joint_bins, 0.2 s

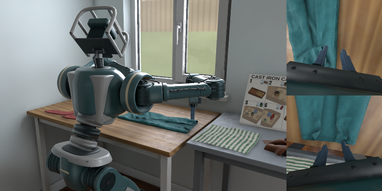R joints 95 54 -96 101 -88 88 -70, 468 -270 827, 0 -1 -100, 90 44 -1, 38. L joints 105 20 -102 118 94 -70 -3, 345 -9 842, 8 -14 -99, -98 18 -11, 37. Torso joints 260. Base. Camera -810 -861 1291, 78 57 -24, 59 -81 -1

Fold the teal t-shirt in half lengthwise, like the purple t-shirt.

128 125 128 123 128 127 151 88 130 108 127 116 123 136 162 94 127 128 128 128
